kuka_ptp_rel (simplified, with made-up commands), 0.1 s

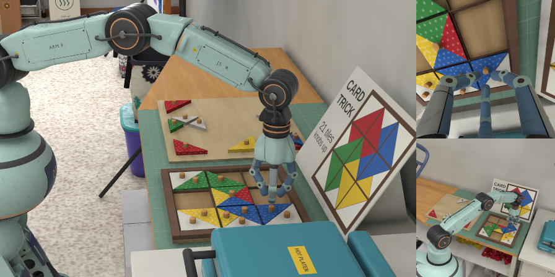R joints 27 61 46 3 68 17, 601 -316 69, 0 0 -100, 71 -71 0, 22, tips 0 -19 146, 17 10 146, -16 10 146. Torso joints 307. Base. Camera 249 -1655 842, 14 90 -42, 99 -14 2

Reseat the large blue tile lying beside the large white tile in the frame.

PTP_REL {A1 -0.06, A2 0.30, A3 0.08, A4 0.00, A5 -0.38, A6 0.04}
